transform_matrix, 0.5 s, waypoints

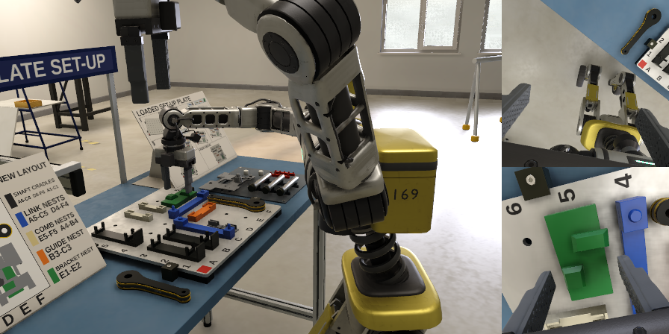R 464 -382 932, 0 0 -100, -92 40 0, 66. L 334 226 1313, 0 0 -100, 0 -100 0, 110. Base. Camera 150 864 1403, 7 -95 -31, -100 -6 -4
right matrix: -0.402 -0.915 0.001 0.464 -0.915 0.402 -0.001 -0.382 0.000 -0.002 -1.000 0.932; gripper: 0.066
left matrix: 1.000 -0.001 0.001 0.334 -0.001 -1.000 -0.001 0.226 0.001 0.001 -1.000 1.313; gripper: 0.110
base: 0.000 0.000 0.000

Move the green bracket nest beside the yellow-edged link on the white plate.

right matrix: -0.403 -0.915 0.003 0.465 -0.915 0.403 -0.005 -0.384 0.003 -0.004 -1.000 0.901
left matrix: 1.000 -0.001 0.000 0.334 -0.001 -1.000 -0.001 0.226 0.000 0.001 -1.000 1.313
